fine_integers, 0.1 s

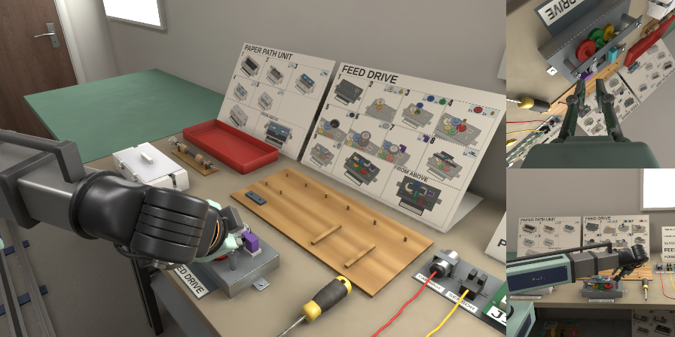R 456 -451 116, 60 43 -68, 14 77 62, 18. Base. Camera 203 -847 512, 54 68 -50, 77 -63 -4
45596,-45128,11646,4544,24174,7799,1818,0,0,0

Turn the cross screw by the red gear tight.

45596,-45127,11546,-1705,25473,4576,1819,-1,15,-1
